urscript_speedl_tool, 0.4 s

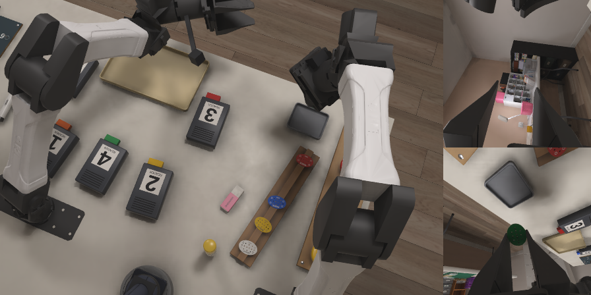R 194 762 380, -28 89 36, -75 3 -66, 27. L 54 678 530, 99 -11 11, 9 99 11, 56. Camera 881, 0 94 34, 100 0 0

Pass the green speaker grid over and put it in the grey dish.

speedl(in_tool([0.045, -0.023, 0.079, -0.02, 0.67, 0.00]), a=5) # right
rq_move(172) # right
speedl(in_tool([0.000, 0.000, 0.000, 0.00, 0.00, 0.00]), a=5) # left
rq_move(65) # left
